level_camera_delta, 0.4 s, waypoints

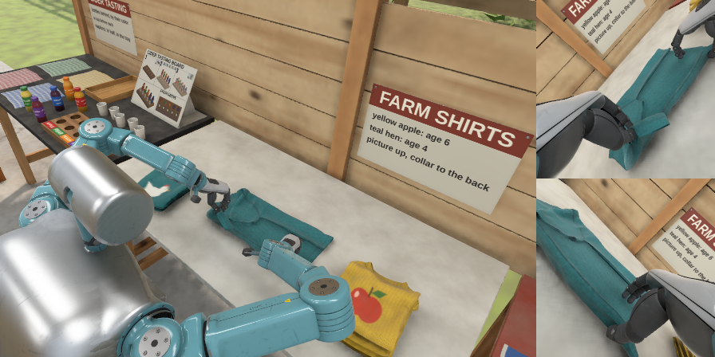R 103 881 762, 11 97 19, 49 -22 84, 55, tips 15 12 124, 21 82 125, 4 82 125. L -126 812 906, 3 100 2, -81 3 -58, 0, tips 16 -42 123, 20 -56 125, 4 -53 124. Base. Camera 906, 3 60 80, 100 -4 0

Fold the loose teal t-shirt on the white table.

R515500490500504500500t500500500i500500500m500500500 L500500500500500500501t502485494i500511496m500504498 B500500500
